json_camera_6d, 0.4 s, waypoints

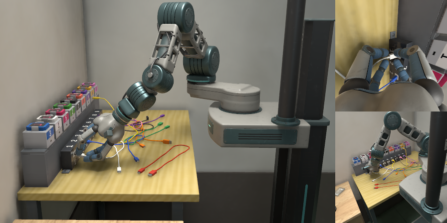R -264 132 1133, -70 68 20, -49 -67 55, 26, tips 0 -22 157, 22 0 157, 0 22 157, -23 0 157. Base. Camera 479, 0 -96 -27
{"arm": {"position": [-0.264, 0.132, 1.133], "rotation": [-0.510, -0.288, -0.810, -0.494, -0.673, 0.550], "gripper": 0.026, "thumb": [0.000, -0.022, 0.157], "index": [0.022, 0.000, 0.157], "middle": [0.000, 0.022, 0.157], "ring": [-0.023, 0.000, 0.157]}, "base": [0.000, 0.000, 0.000]}

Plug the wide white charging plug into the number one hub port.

{"arm": {"position": [-0.263, 0.133, 1.133], "rotation": [-0.516, -0.289, -0.806, -0.488, -0.674, 0.554], "gripper": 0.014, "thumb": [0.000, -0.015, 0.157], "index": [0.016, 0.000, 0.157], "middle": [0.000, 0.015, 0.158], "ring": [-0.016, 0.000, 0.157]}, "base": [0.000, 0.000, 0.000]}
